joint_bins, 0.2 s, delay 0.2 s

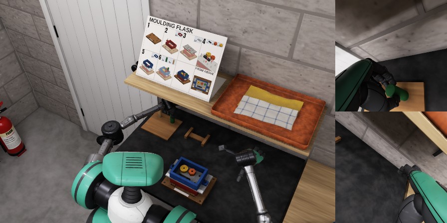R joints 103 76 -54 118 -99 92 -141, 499 -299 1033, -1 0 -100, 100 1 -1, 96, tips 15 -36 106, 21 129 107, 4 130 108, -13 131 104, -30 124 85. L joints 102 28 -83 56 52 -74 63, 759 244 850, 0 0 -100, -86 -51 0, 19, tips 15 -30 124, 21 -63 125, 4 -63 125, -13 -58 122, -28 -60 109. Torso joints 142. Base. Camera -335 -493 2186, 58 41 -70, 54 -84 -4

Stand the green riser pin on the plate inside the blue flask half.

128 128 128 128 128 128 128 254 128 128 128 128 128 128 128 128 128 128 128 128 128 128 128 129 128 128 128 128 127 127 10 128 128 128 128 128 128 128 128 128 128 128 128 128 128 128 128 128 128 128
